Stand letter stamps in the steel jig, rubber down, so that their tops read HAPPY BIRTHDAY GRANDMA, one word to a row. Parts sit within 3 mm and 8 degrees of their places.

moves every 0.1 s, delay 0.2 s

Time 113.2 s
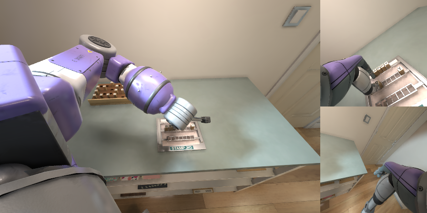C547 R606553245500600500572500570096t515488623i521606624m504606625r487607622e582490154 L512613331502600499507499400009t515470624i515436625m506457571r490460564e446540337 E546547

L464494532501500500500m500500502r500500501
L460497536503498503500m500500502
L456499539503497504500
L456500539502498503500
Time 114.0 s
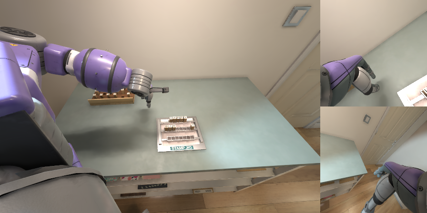C547 R607553245500600500572500570096t515488623i521606624m504606625r487607622e583490154 L479609361500600500507500400009t515470624i515435625m506457574r490460566e410533321 E546547

Re500500499 L455500540e483499483
L456500539
L456501539
L455504540
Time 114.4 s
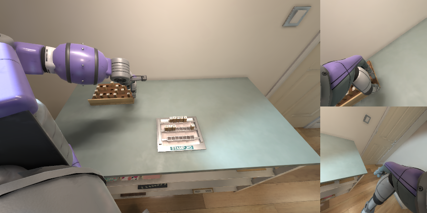C547 R607553245500600500572500570096t515488623i521606624m504606625r487607622e583490154 L462609376500600499507499400009t515470624i515435625m506456575r490460566e403532315 E546547

L458507538
L461510535
L469511527
L478509519
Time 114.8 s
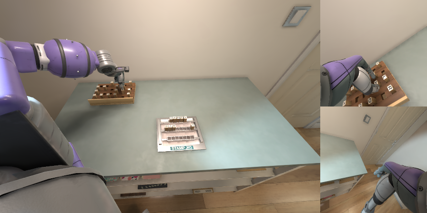C547 R607553245500600500572500570096t515488623i521606624m504606625r487607622e583490154 L440611395500600499507499400009t515470624i515435625m506456575r490460566e403531314 E546547

L487506512
L493504507
L497502503
hold
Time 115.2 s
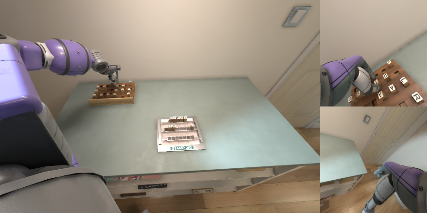C547 R607553245500600500572500570096t515488623i521606624m504606625r487607622e583490154 L432615402500600500507500400009t515470624i515435625m506456575r490460566e405532317 E546547

hold
hold
hold
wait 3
L501505500
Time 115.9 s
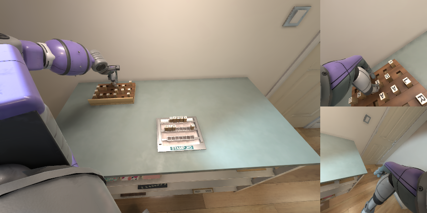C547 R607553245500600500572500570096t515488623i521606624m504606625r487607622e583490154 L431615403500600500507500400009t515470624i515435625m506456575r490460566e406532317 E546547

L502511500
L501512500
L500509500t500497500i500502500
L500506500t500495500i500505500
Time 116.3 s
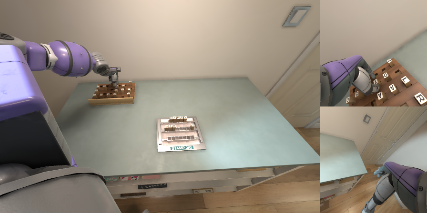C547 R607553245500600500572500570096t515488623i521606624m504606625r487607622e583490154 L432618403500600500507500400009t515470624i515436625m506456575r490460566e407533318 E546547

hold
L500500500t500496500i500505500
Lt500496499i500504499m500500499r500500499
Lt501492497i502508497m500500497r500500497
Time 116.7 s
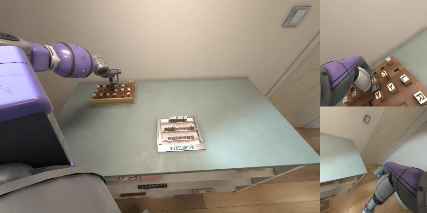C547 R607553245500600500572500570096t515488623i521606624m504606625r487607622e583490154 L432620403500600500507500400003t515466625i515439626m506456575r490460566e408533319 E546547

L500498500i501508497
L500492500t501491497i502508497m500500497r500500497
L500484500i501508498m500500497r500500497
L500475500m500500497
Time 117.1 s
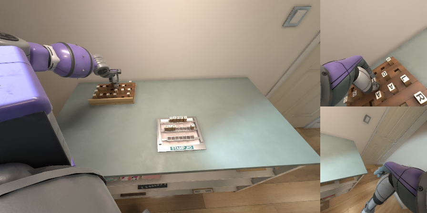C547 R607553245500600500572500570096t515488623i521606624m504606625r487607622e583490154 L432619402500600500507500400002t515465624i516441625m506456572r490460563e407533319 E546547

L501471499500502500500m500500497r500500497
L506474494500507500500e488499488
L513482489500514500500t501492498m500500497r500499497e488500488
L521489482500522500500e488500488
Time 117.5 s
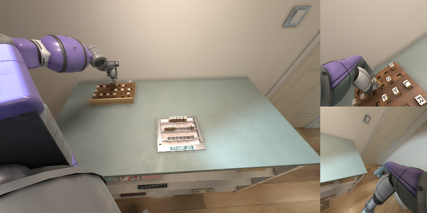C547 R606552245500600500572500570096t515488623i521606624m504606625r487607622e582490154 L433607401500600500503500400002t515465624i516441625m507456568r490460560e402531314 E546547

L528493476500529500500
L534497471499535500500m500500497r500499498
L536499468499538500500
L538500467500540500500
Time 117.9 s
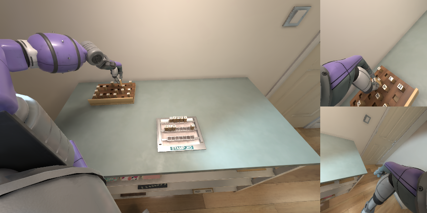C547 R607553245500600500572500570096t515488623i521606624m504606625r487607622e583490154 L444604392499600500462500407002t515465624i516441625m507456566r490459557e398531309 E546547

L538500467500541499500m500499498r500499499
L538500467499541499500e503507506
L538500467499540500500
L538501467499540500500
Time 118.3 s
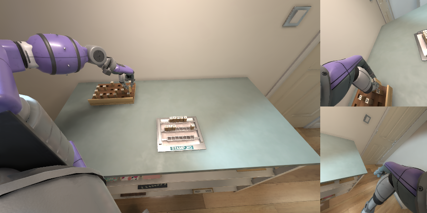C547 R606553245500600500572500570096t515488623i521606624m504606625r487607622e582490154 L461603377500600501416500446002t515465624i516441625m507455563r490457556e398531309 E546547

L538501467499540500500
L539500467499541500500
L539500466499541500500
L539501466499541500500
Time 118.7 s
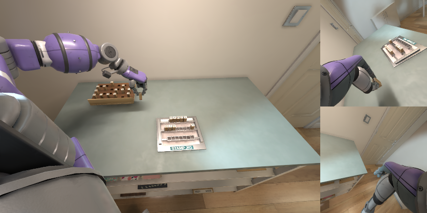C547 R606552245500600500572500570096t515488623i521606624m504606625r487607622e582490154 L477603363500600501400500502002t515465624i516441625m507455562r490457556e405532316 E546547

L538501467499541500500
L538500468500540500500e537498526
L538500467500540500500e542496525
L538502467499540500500e549497525
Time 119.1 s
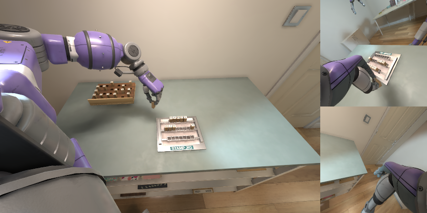C547 R606553245500600500572500570096t515488623i521606624m504606625r487607622e582490154 L494603349500600500420500559002t515465624i516441625m507455562r490457556e419532327 E546547

L536505468499538500500
L535505470500537500500
L531506473500533500500
L523507480500524500500
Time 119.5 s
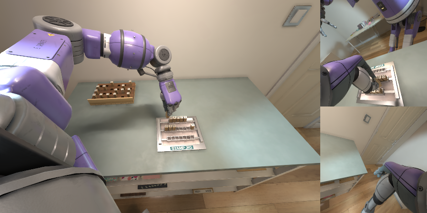C547 R606552245500600500572500570096t515488623i521606624m504606625r487607622e582490154 L508604336500600500460500592002t515465624i516441625m507455562r490457556e435532335 E546547

L515505487500516500500
L508503492500509500500
L504502496500504500500
hold
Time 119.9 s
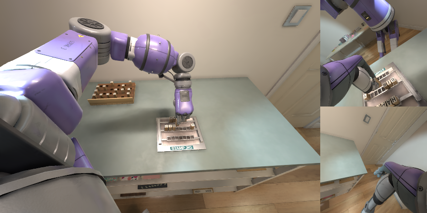C547 R606552245500600500572500570096t515488623i521606624m504606625r487607622e582489154 L517607328500600500493500600002t515465624i516441625m507455562r490457556e453534339 E546547

hold
hold
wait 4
L500502502
L501505503e503499500
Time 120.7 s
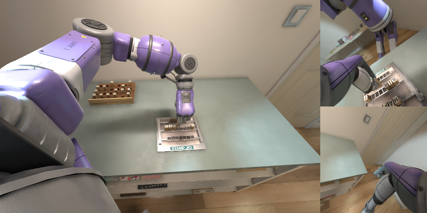C547 R606552245500600500572500570096t515488623i521606624m504606625r487607622e582490154 L517607328500600500494500600002t515465624i516441625m507455562r490457556e453534339 E546547

L501510503e505501500
L500513502
L499515501
L500514500
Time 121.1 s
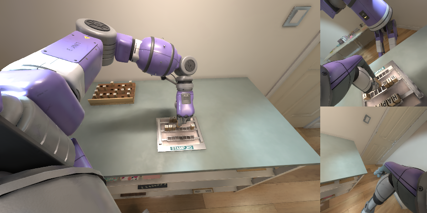C547 R606553245500600500572500570096t515488623i521606624m504606625r487607622e582490154 L518610329500600500494500600002t515465624i516441625m507455562r490457556e455534339 E546547

L500512500
L500510500
L500509500
L500509500
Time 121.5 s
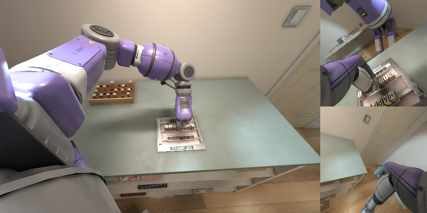C547 R606553245500600500572500570096t515488623i521606624m504606625r487607622e582490154 L518617329500600500494500600002t515465624i516441625m507455562r490457556e456538339 E546547

L500507500
L500505500
hold
hold
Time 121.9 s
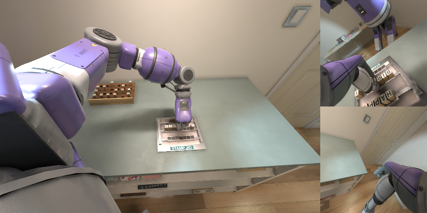C547 R606553245500600500572500570096t515488623i521606624m504606625r487607622e582490154 L518620329500600500494500600002t515465624i516441625m507455562r490457556e457539339 E546547

Lt501494499i501506498
Lt500498499i500502499
Lt500501500i500499500
Li500498500
Lt500502500i500498500
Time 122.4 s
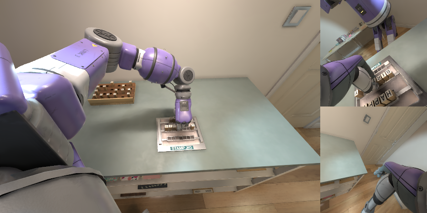C547 R606553245500600500572500570096t515488623i521606624m504606625r487607622e582490154 L518620329500600500494500600003t515466624i516441625m507455562r490457556e457539339 E546547

Lt500502500i500497500
Lt500503500
Lt500502500i499497500m500500502r500501502
L500498500r500501505
L500488500t500501500m500501507r500502507
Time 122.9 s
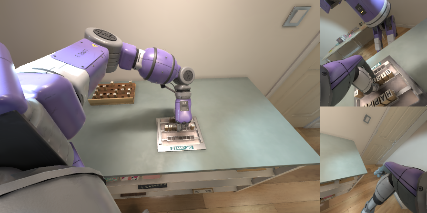C547 R606553245500600500572500570096t515488623i521606624m504606625r487607622e582490154 L518620329500600500494500600008t515469624i516437625m507455562r490457556e457539339 E546547

L499478501500499500500m500502508r500502506e494487501
L494477503500493500500r500501505
L489482505500486500500m499499503
L481488509500478500500m499500502r500500502
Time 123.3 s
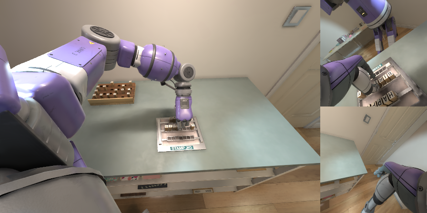C547 R606553245500600500572500570096t515488623i521606624m504606625r487607622e582490154 L517614330500600500492500600009t515470624i515435625m507457570r490460563e453535339 E546547

L475492512499470500500m500500502
L470496514499464499500m500500502r500500501
L467498515500461500500m500500502
L467499515500460500500
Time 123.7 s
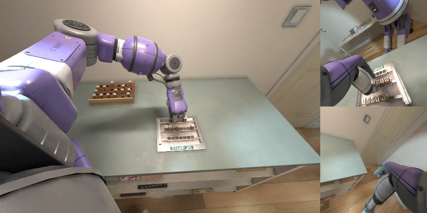C547 R606553245500600500572500570096t515488623i521606624m504606625r487607622e582490154 L508609334500600500456500590009t515471624i515435625m506457573r490460565e434534335 E546547

L467500516500460500500
L466501516500460500500
L466500516500460500500
L466500515500460500500e463498465
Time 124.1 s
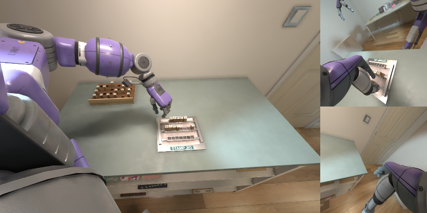C547 R607553245500600500572500570096t515488623i521606624m504606625r487607622e583490154 L494608341500600500413500549009t515471624i515435625m506457574r490460566e412533322 E546547

L466500515500459500500e466499465
L467500516500459500500e472498467
L467500516500460500500e477494470
L467501515500460500500e482496473
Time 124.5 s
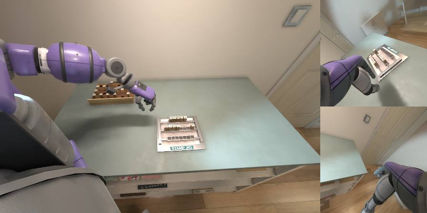C547 R606552245500600500572500570096t515488623i521606624m504606625r487607622e582490153 L481608346500600500400500497009t515471624i515435625m506457574r490460566e400532311 E546547

L467500515500459500500e485499475
L466500515500459500500e487506476
L467499516500460500500e490510480
L466500517500459500500e493514484
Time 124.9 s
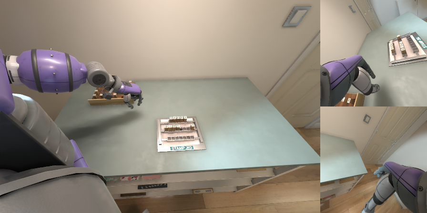C547 R606553245500600500572500570096t515488623i521606624m504606625r487607622e582490154 L464609354500600500424500435009t515471624i515435625m506457574r490460566e390532296 E546547

L466500517500459501500e495516489
L466500517500458501500e499517493
L466500517501458501500
L467500516501459501500
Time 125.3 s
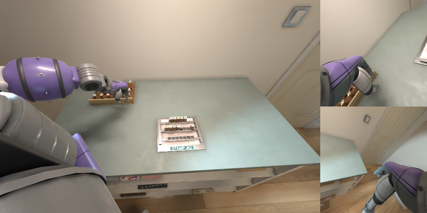C547 R607553245500600500572500570096t515488623i521606624m504606625r487607622e583490154 L450609361500600499475499403009t515471624i515435625m506457574r490460566e388538291 E546547

L466500516500459501500
L466500516500459501500e508504516
L467500516500460500500e510503519
L466500516500459500500e511503520
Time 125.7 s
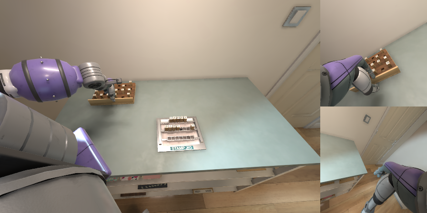C547 R607553245500600500572500570096t515488623i521606624m504606625r487607622e583490154 L437609367500600500529500404009t515471624i515435625m506457574r490460566e390540293 E546547

L466500516500459500500
L467503516500461498500
L466506516501461498500e515489525
L469508515501464499500e518483528
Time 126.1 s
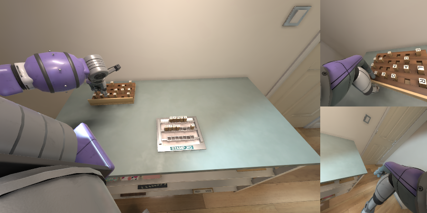C547 R606553245500600500572500570096t515488623i521606624m504606625r487607622e582490154 L420609374502600501583499444009t515471624i515435625m506457574r490460566e395541303 E546547

L474511513499468500500e522482530
L480511510498474501500e523488528
L487508507498482503500e520493522
L493504504499489502500
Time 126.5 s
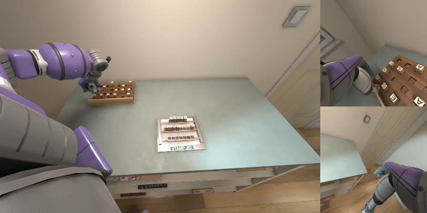C547 R607553245500600500572500570096t515488623i521606624m504606625r487607622e583490154 L408613380503600502600497492009t515471624i515435625m506457574r490460566e404535315 E546547

L498502501499495501500
L499501500
hold
hold
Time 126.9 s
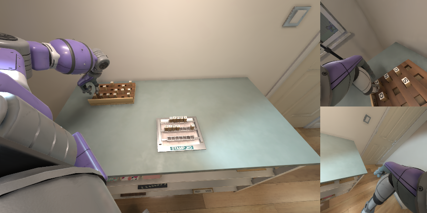C547 R607553245500600500572500570096t515488623i521606624m504606625r487607622e583490154 L405615382500600500600500507009t515471624i515435625m506457574r490460566e408534319 E546547

hold
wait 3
L499505500
L499510500
L499511500
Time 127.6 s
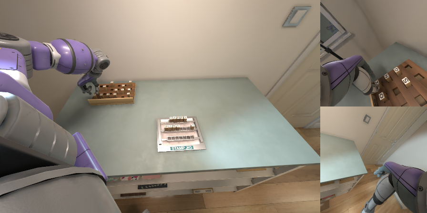C547 R607553245500600500572500570096t515488623i521606624m504606625r487607622e583490154 L405615382500600500600500507009t515471624i515435625m506457574r490460566e408534319 E546547

L500509500t500498500i500503500
L500506500t500496500i501505500
L500502500t500496500
Lt500496500i501505500
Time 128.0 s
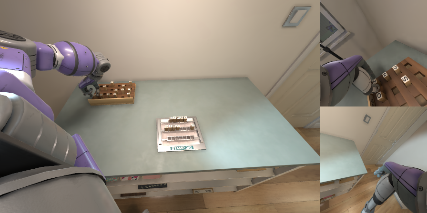C547 R607553245500600500572500570096t515488623i521606624m504606625r487607622e583490154 L404619382500600500600500506009t515470624i515435625m506457574r490460566e410534321 E546547

Lt500499500i500502500
Lt500495498i500506498m500500499r500500499
L500499500t501492497i501508497m500500497r500500497
L500492500
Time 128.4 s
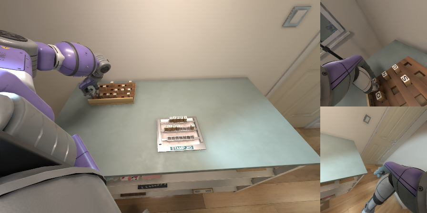C547 R607553245500600500572500570096t515488623i521606624m504606625r487607622e583490154 L404620382500600500600500506003t515467624i516440626m506457574r490460566e410534321 E546547

L500484500t501492498i501507498m500500497r500500497
L500476500m500500497r500500497
L502470499m500500497
L510473496500504500500m500500497r500500497
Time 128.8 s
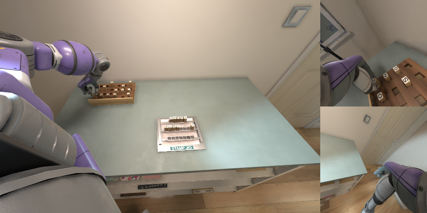C547 R607553245500600500572500570096t515488623i521606624m504606625r487607622e583490154 L404615382500600500600500507002t515466624i516441625m506456571r490460562e407534319 E546547

L520482492500508500500
L532489486501513500500m500500497r500499497
L542494481501517499500
L549497478501520498500
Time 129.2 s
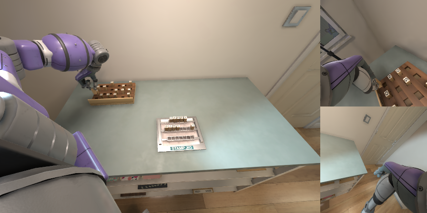C547 R607553245500600500572500570096t515488623i521606624m504606625r487607622e583490154 L411605379500600500600500498002t515466624i516441625m506456568r490460559e403534314 E546547

L554499477501523498500t500493498m500500497r500499498
L556500475501524498500
L558500475501524497500
L557500476501523497500m500499498r500499499
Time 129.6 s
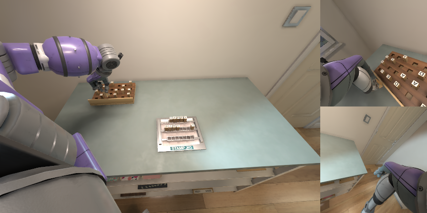C547 R607553245500600500572500570096t515488623i521606624m504606625r487607622e583490154 L433604370502600503594499467002t515466624i516441625m506456565r490458557e402533313 E546547

L557501476500523498500
L556501476499523499500
L557500475499523499500
L557500476500522499500
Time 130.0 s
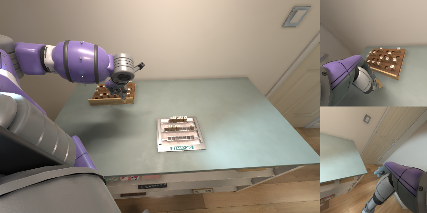C547 R607553245500600500572500570096t515488623i521606624m504606625r487607622e583489154 L458604359506600502577497436002t515466624i516441625m507455562r490457555e408533319 E546547

L558500476500522499500
L558500476499522499500e540498525
L557500476499522500500e545496524
L557501476500522500500
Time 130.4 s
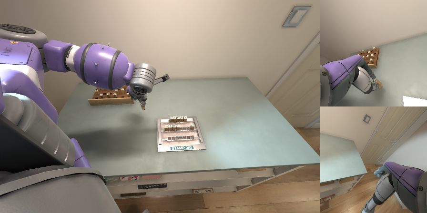C547 R607553245500600500572500570096t515488623i521606624m504606625r487607622e583490154 L483604348507600500551496414002t515466624i516441625m507455562r490457555e423533330 E546547

L555504476500521501500
L552506477500519501500
L546507480501516501500
L535506485501511502500e540501505
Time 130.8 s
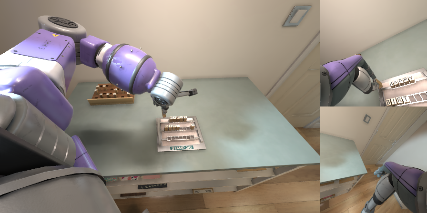C547 R606552245500600500572500570096t515488623i521606624m504606625r487607622e582489154 L507604338505600498521497402002t515466624i516441625m507455562r490457555e445533338 E546547

L524504490502507503500
L514503495502503503500
L506502498
L501500499500500500500
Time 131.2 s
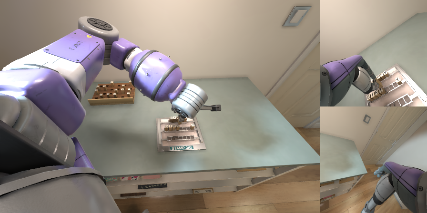C547 R606553245500600500572500570096t515488623i521606624m504606625r487607622e582489154 L521607332501600500506500400002t515466624i516441625m507455562r490457555e460534339 E546547

hold
hold
hold
hold
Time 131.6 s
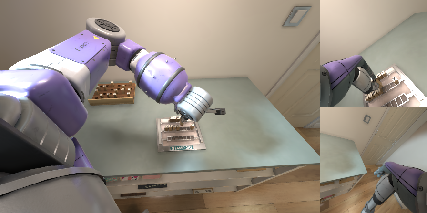C547 R606553245500600500572500570096t515488623i521606624m504606625r487607622e582489154 L522607332500600500506500400002t515466624i516441625m507455562r490457555e460534339 E546547

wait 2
L500502499
L500505499
L500510499
L500513499
L500514499
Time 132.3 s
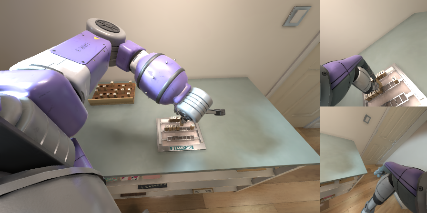C547 R606553245500600500572500570096t515488623i521606624m504606625r487607622e582490154 L522609331500600500506500400002t515466624i516441625m507455562r490457555e461535339 E546547

L500514500
L500513500
L500511500
L500509500e502502500
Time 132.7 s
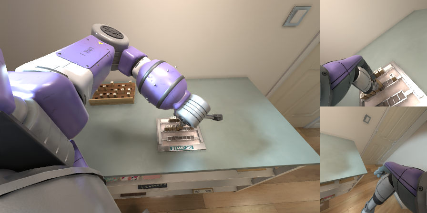C547 R606553245500600500572500570096t515488623i521606624m504606625r487607622e582490154 L521615331500600500506500400002t515466624i516441625m507455562r490457555e462539339 E546547

L500508500e503501500
L500507500
L500506501
hold
